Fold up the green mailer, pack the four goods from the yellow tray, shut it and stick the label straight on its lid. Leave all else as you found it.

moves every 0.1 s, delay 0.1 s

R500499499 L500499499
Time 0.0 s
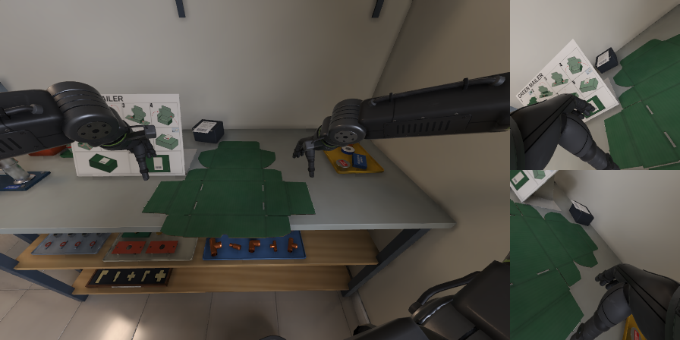C539 R539578356500600500471500596081t513490603i518589604m503590605r489590602l476588586e602510288 L431567341500600500529500404081t513510603i518411604m503410605r489410602l476412586e391521258 E483540

R500497499 L500497499
R500493499e499493501 L500493499e500494501
R500486499e499486501 L500486499e500487501
R500478499e499479501 L500478498e500479501
R500471498e499475500 L500471498e501475500
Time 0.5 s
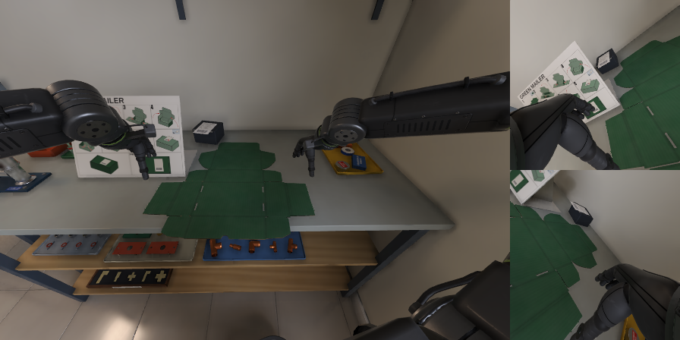C539 R539578356500600500471500596081t513490603i518589604m503590605r489590602l476588586e602509288 L431567341500600500529500404081t513510603i518411604m503410605r489410602l476412586e391521258 E483540

R500468498e499473499 L500468498e501473500
R500470499e499473500 L500470499e501474501
R500472499e499474501 L500473499e501475501
R500475499e499475502 L500476499e500476501
R500475499e499475502 L500476499e500475501
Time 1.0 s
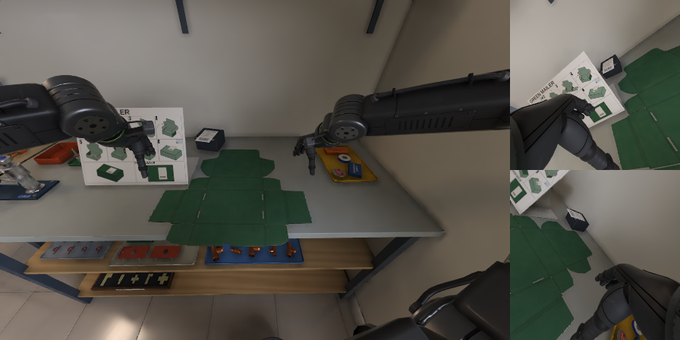C539 R539576356500600500471500596081t513490603i518589604m503590605r489590602l476588586e602509288 L431565341500600500529500404081t513510603i518411604m503410605r489410602l476412586e392520257 E483540

R500475499e499474502 L500475499e500475501
R500474498e499474502 L500474499e500474501
R500473498e499473501 L500472499e500474501
R500472499e499473501 L500472498e500474501
R500473499e499473501 L499473498e500474501
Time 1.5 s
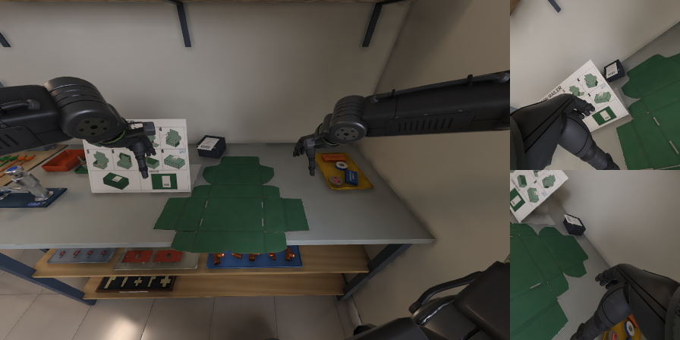C539 R539577356500600500471500596081t513490603i518589604m503590605r489590602l476588586e602509288 L431566341500600500529500404081t513510603i518411604m503410605r489410602l476412586e392520258 E483540

R500473499e499473502 L499473498e500474501
R500474498e499473502 L499474499e500473501
R500477499e498473503 L500477499e500474502
R500484499e498480503 L500484499e500480502
R500491499
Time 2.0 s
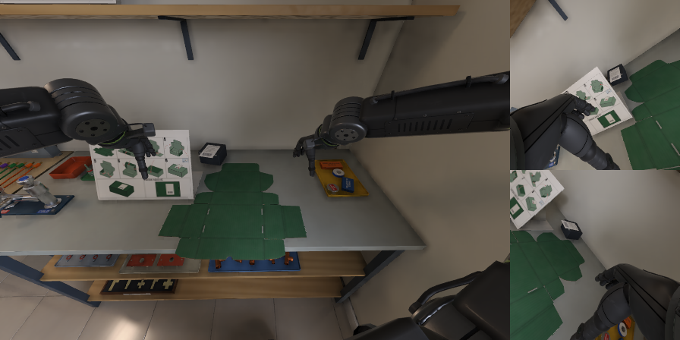C539 R539578356500600500471500596081t513490603i518589604m503590605r489590602l476588586e602510288 L431567341500600500529500404081t513510603i518411604m503410605r489410602l476412586e391521258 E483540

hold
hold
hold
hold
B500501498
B501507489
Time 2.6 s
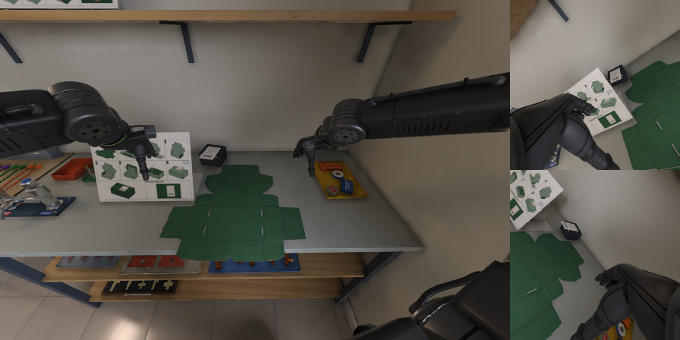C539 R539578356500600500471500596081t513490603i518589604m503590605r489590602l476588586e602510288 L431567341500600500529500404081t513510603i518411604m503410605r489410602l476412586e391521258 E483540

B503517472
B505527455
B506534443
B507538437
B507538437
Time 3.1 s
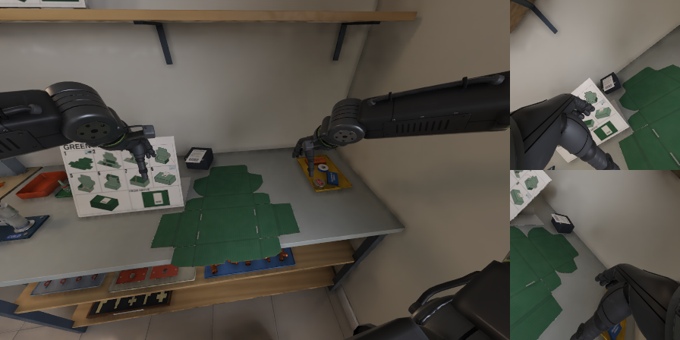C539 R539578356500600500471500596081t513490603i518589604m503590605r489590602l476588586e601509289 L431567341500600500529500404081t513510603i518411604m503410605r489410602l476412586e391521258 E483540

B506533444
B505525458
B503515476
hold
hold
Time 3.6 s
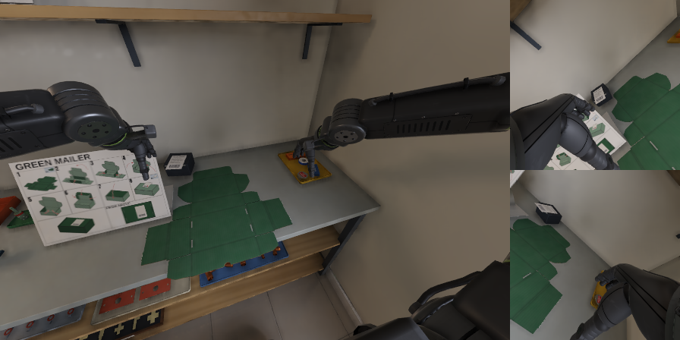C539 R539578356500600500471500596081t513490603i518589604m503590605r489590602l476588586e603510288 L431568341500600500529500404081t513510603i518411604m503410605r489410602l476412586e393521258 E483540

hold
hold
hold
hold
E507502
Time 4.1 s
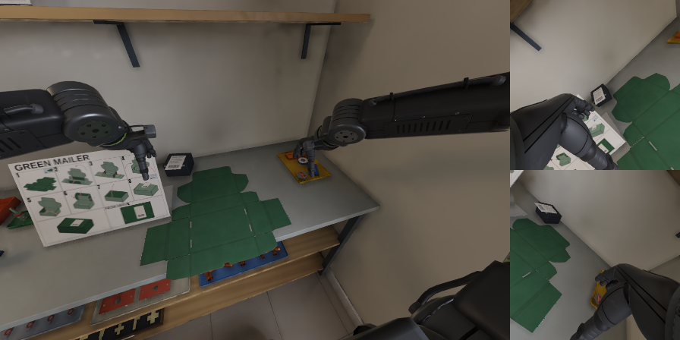C539 R539578356500600500471500596081t513490603i518589604m503590605r489590602l476588586e602510288 L431567341500600500529500404081t513510603i518411604m503410605r489410602l476412586e391521258 E483540

E527508
E551516
E565520
E556518
hold
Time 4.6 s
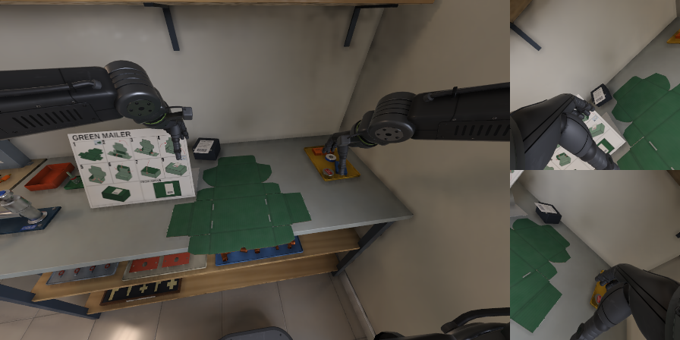C543 R567577345500600500494500600081t513490603i518589604m503590605r489590602l476588586e612508265 L458566355500600500506500400081t513510603i518411604m503410605r489410602l476412586e400519283 E497544

hold
hold
hold
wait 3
R501499499
R506499498
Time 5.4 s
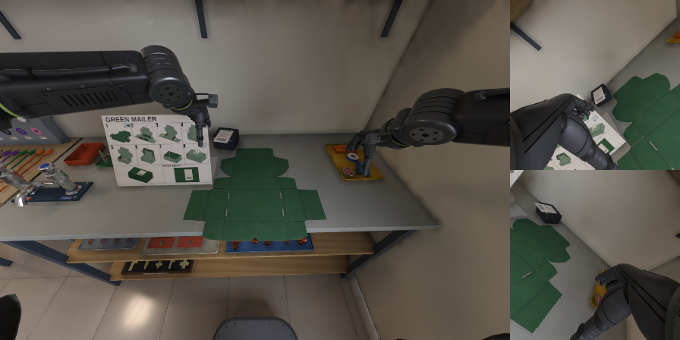C544 R573577342500600500499500600081t513490603i518589604m503590605r489590602l476588586e614508259 L465566358500600500501500400081t513510603i518411604m503410605r489410602l476412586e403519289 E500545

R517499497500501500500
R530501495500502500500
R542504492499503500500
R550510488499502501500e526536474
R553518486498501503500e529548472
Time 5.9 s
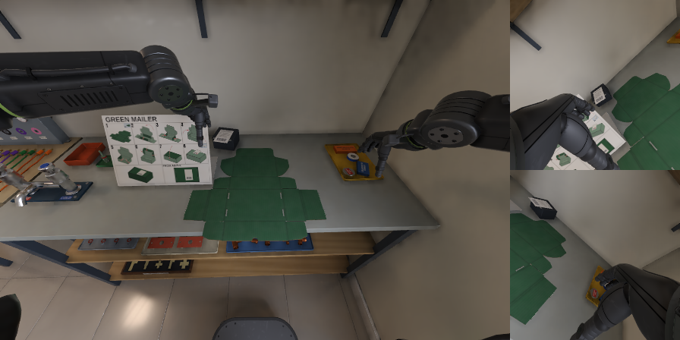C544 R586578340499600499502501600081t513490603i518589604m503590605r489590602l476588586e621515251 L465566357500600500501500400081t513510603i518411604m503410605r489410602l476412586e403519289 E500545

R551528487498499505500e529561474
R543539489497497507500e525572479
R527550493497492508500e518582489
R507559499497487509500e510589501
R483564508499482510500e499593513
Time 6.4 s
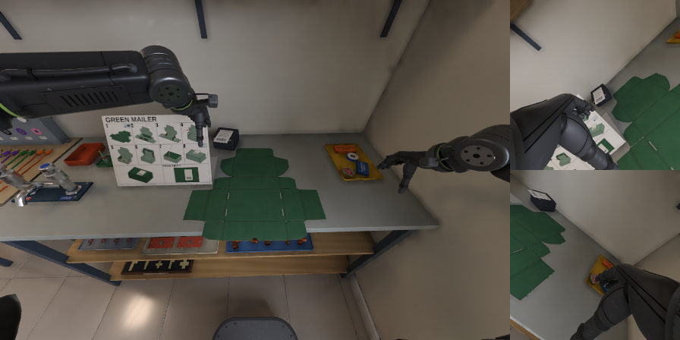C544 R602595336488599495495504600081t513490603i518589604m503590605r489590602l476588586e630546244 L465565358500600500501500400081t513510603i518411604m503410605r489410602l476412586e403519289 E500545

R457564517500477510500e487593530
R432560526501471509500e475588544
R410549532503466507500e463576558
R394535533506462504500e453561566
R384521530509459501500e447545569
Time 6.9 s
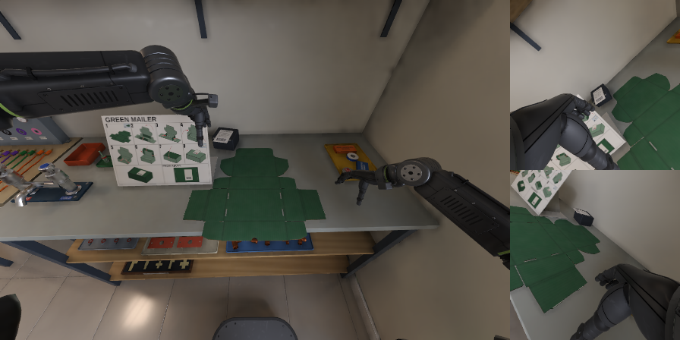C544 R574619347479597489453500588081t513490603i518589604m503590605r489590602l476588586e620582262 L465566358500600500501500400081t513510603i518411604m503410605r489410602l476412586e403519289 E500545

R382509524511459499500e443530568
R387499518512461497500e442518563
R398492511512464496500e444507556
R413488506512468495500e449500547
R429487501511473495500e458495537
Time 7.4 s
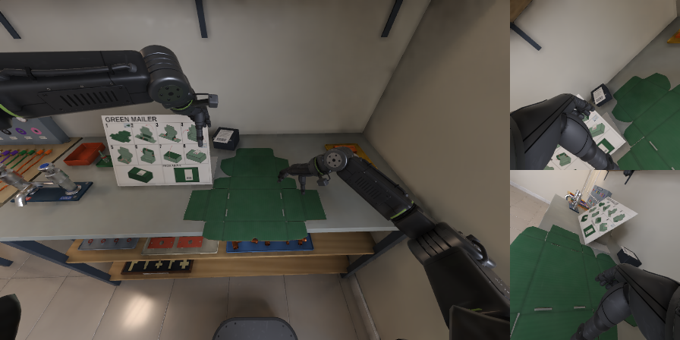C544 R528620355489599495412493548081t513490603i518589604m503590605r489590602l476588586e597590288 L465566357500600500501500400081t513510603i518411604m503410605r489410602l476412586e404519288 E500545

R447489499509480496500e467494527
R467492498506487497500
R483496498
R495498499502498500500
R499499499
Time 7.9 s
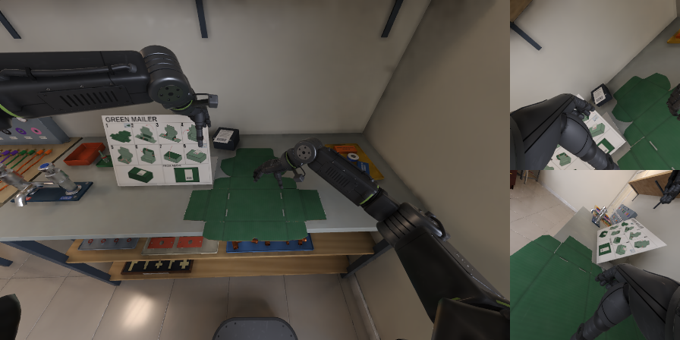C544 R514618355494600502405493529081t513490603i518589604m503590605r489590602l476588586e588588295 L465566357500600500501500400081t513510603i518411604m503410605r489410602l476412586e404519288 E500545

hold
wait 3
R501499498
hold
hold
R500499498
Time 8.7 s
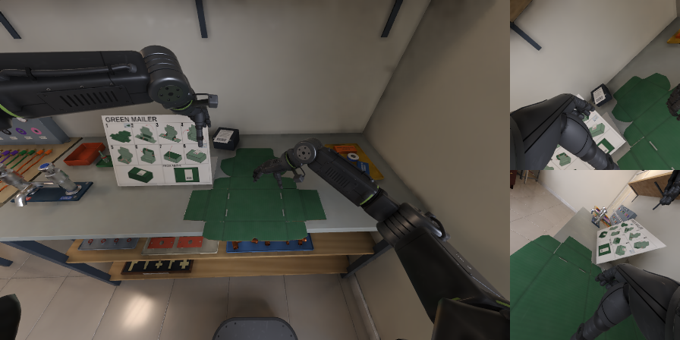C544 R514617355493600502405493529081t513490603i518589604m503590605r489590602l476588586e588588295 L465566357500600500501500400081t513510603i518411604m503410605r489410602l476412586e404519288 E500545

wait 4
L502502498499502500500
L506507496498505500500e500509505
L510515494497509499500e499517508
L515522491495513498500e497525510
L518528488494517497500e496532512
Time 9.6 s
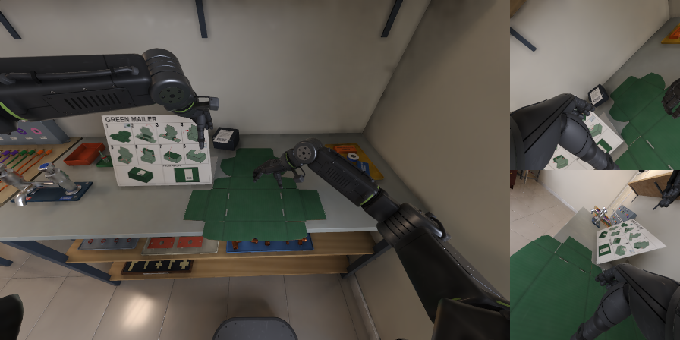C544 R514617355493600502405493529081t513490603i518589604m503590605r489590602l476588586e588588295 L467569356500600497494497400081t513510603i518411604m503410605r489410602l476412586e403523290 E500545

L521533485494521496500e495539512
L522537482494525495500e494547511
L521539480495527494500e491555507
L518539478496527492500e492562504
Re499499501 L514539478498527491500e490564497
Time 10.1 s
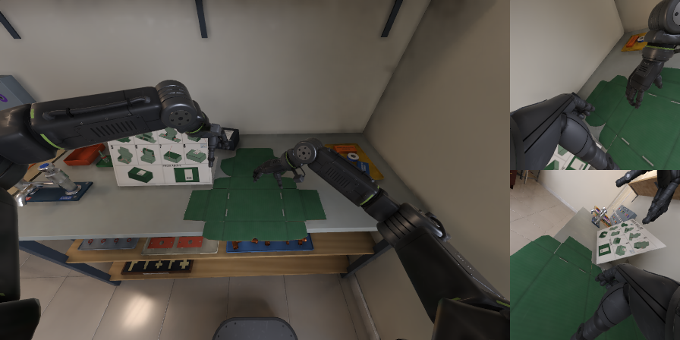C544 R514617355493600502405493529081t513490603i518589604m503590605r489590602l476588586e588588295 L476584349504599488460490409081t513510603i518411604m503410605r489410602l476412586e400543294 E500545

L509539478500526489500e491567491
L503538478502524489500e489565483
L497538479504522489500e488562476
L491537480506519490500e489559470
L485536482508517492500e489555465
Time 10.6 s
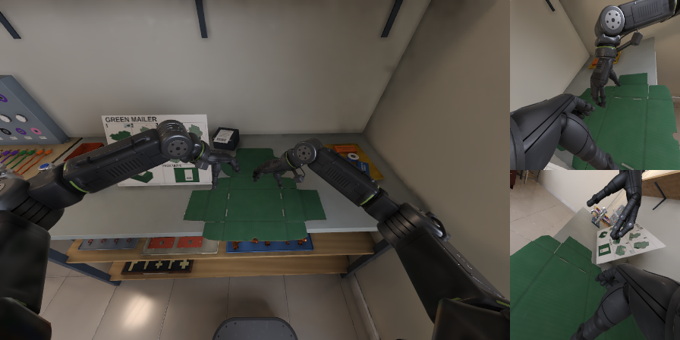C544 R514617355493600502405493529081t513490603i518589604m503590605r489590602l476588586e588588295 L479600341514598486429500429081t513510603i518411604m503410605r489410602l476412586e395570286 E500545

L480535482509514494500e490549461
L476534483510511496500e490541459
L474532484511509498500e490533459
L473529485511507499500e491527460
L474526486510506501500e492521463
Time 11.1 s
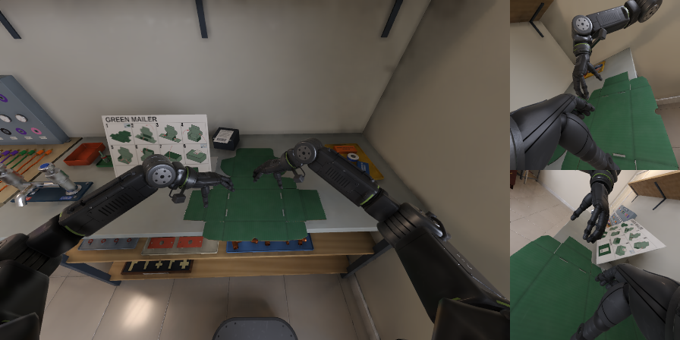C544 R514617355493600502405493529081t513490603i518589604m503590605r489590602l476588586e588588295 L470615334520598498418515445081t513510603i518411604m503410605r489410602l476412586e390587269 E500545

L476522486508505502500e494515468
L479518488507504503500e495511473
L483514490506503503500e496507479
L488509493504502502500e498505486
L493505495e499502493
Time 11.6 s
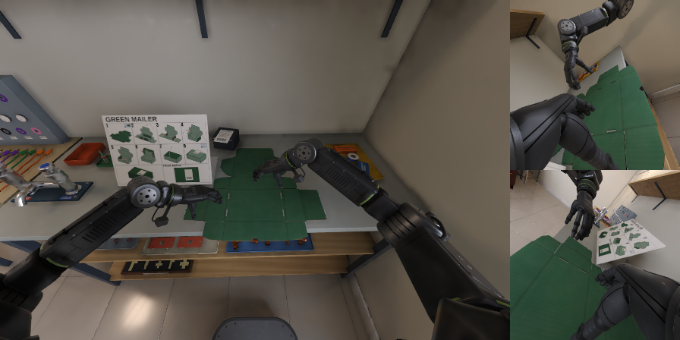C544 R514617355493600502405493529081t513490603i518589604m503590605r489590602l476588586e588588295 L460623330518598508414519452081t513510603i518411604m503410605r489410602l476412586e388592257 E500545

Le501502498
hold
hold
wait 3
L501498499
L501498498
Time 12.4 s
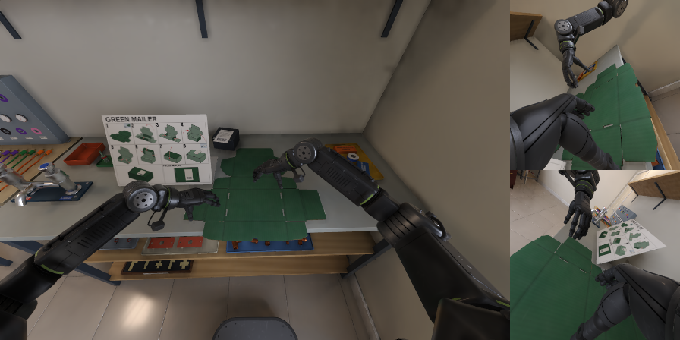C544 R514617355493600502405493529081t513490603i518589604m503590605r489590602l476588586e588588295 L459624329517598509414519453081t513510603i518411604m503410605r489410602l476412586e388592256 E500545

hold
hold
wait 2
Lm500503500
Li498500500m500520498r500513501l500504502
Li496500500m501543484r500537494l502524506
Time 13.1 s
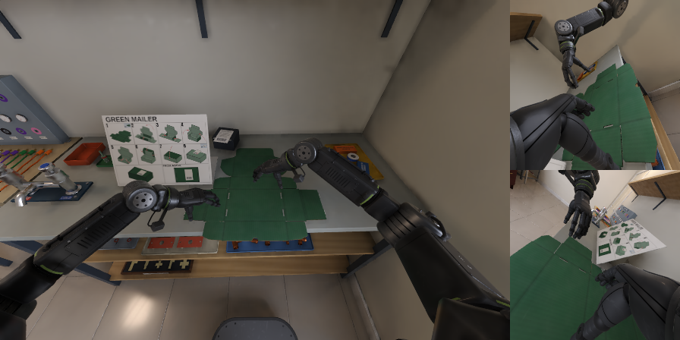C544 R514617355493600502405493529081t513490603i518589604m503590605r489590602l476588586e588588295 L459624329517598509414519453081t513510603i517411604m503417605r489413603l476413586e387592256 E500545

Li496500500m502547463r502553471l505549493
Li497500500m501530463r502541456l506550469
Lm501511476l504529462
Ll501507471
Lm500501495r500500496
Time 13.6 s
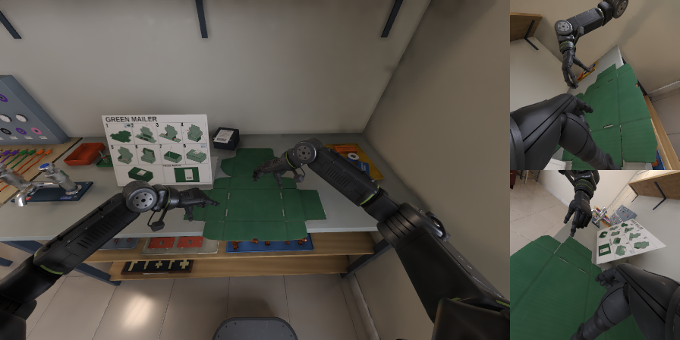C544 R514617355493600502405493529081t513490603i518589604m503590605r489590602l476588586e588588295 L459624329517598509414519453061t513511603i513411604m505463566r491467560l482468555e387592256 E500545

R501501499 L501500499t500499500i500501500m500500497r500500496l500499495
R498515500500497499500 L501504499t500493501i500506501
R494535501499493498500 L501508499t500490499i500511496
R490551501499491498500 L501512499t500487494i500515489
R489556501499490498500 L500513499t500487490i500511491
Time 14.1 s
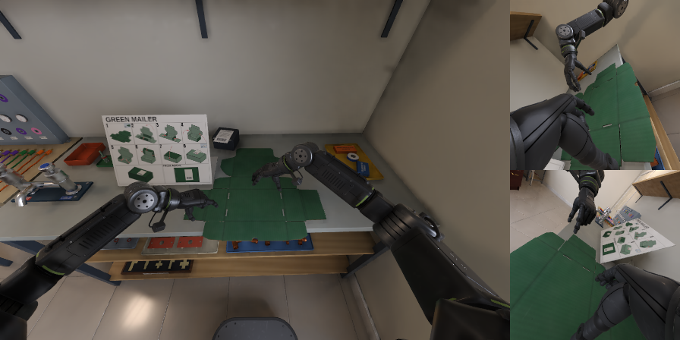C544 R512627355495600501403495523081t513490603i518589604m503590605r489590602l476588586e584591295 L459626329517598509414519453043t513500603i513424601m505463563r491467556l482467550e388593256 E500545

R492549500500492498500 L500514498501501501500t500485497i500509501m500500498r500499498l501500499
R496538500 L501514498t500501498i500500497m500500499r500499500l501500500
R499525499 L501514498t500500496i500500497
R500516499 L501513499500500500500t500493497i501508497m500500499r500500499l500500499
R501511499 L501514499t500504499i500498499m500500501r500501500l500500501
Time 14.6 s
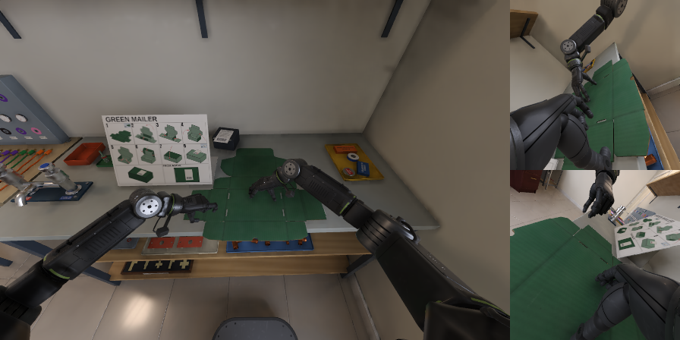C544 R510643356496600500401496516081t513490603i518589604m503590605r489590602l476588586e578596295 L459632329517598509413519454030t513490595i513431595m505463561r491466555l482467549e389595255 E500545

R501509499 L501514499t500501498i500498499
R501511499 L501514499t500495499i500505497m500500499r500500499l500500499
R501514499 L501514500t499502499i499498499m500500501r500499500l500501500
R502514499 L500514500t500501500i500500499m500500501l500501500
Rt501503501 L500515501t500504498i500495500m500500501r500500501l500500501
